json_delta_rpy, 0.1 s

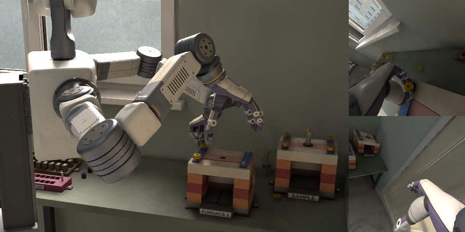R 420 -381 491, 0 0 -100, 100 0 0, 96, tips 15 -12 123, 21 106 124, 4 106 125, -13 107 122, -28 104 102. L 567 248 207, 0 0 -100, 28 -96 0, 20, tips 16 -29 124, 24 -64 125, 6 -64 125, -10 -40 64, -21 -39 57. Base. Camera -41 -1502 896, 26 92 -30, 96 -27 0

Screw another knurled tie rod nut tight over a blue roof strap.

{"left": {"position": {"x": 0.2, "y": -0.6, "z": -0.4}, "rotation": {"roll": 0.0, "pitch": 0.0, "yaw": -11.2}, "grip": 0.05, "middle": {"middle_x": 0.2, "middle_y": 1.5, "middle_z": 0.4}, "ring": {"ring_x": 0.0, "ring_y": 0.0, "ring_z": -2.2}, "little": {"little_x": 0.5, "little_y": 0.0, "little_z": -2.4}}}
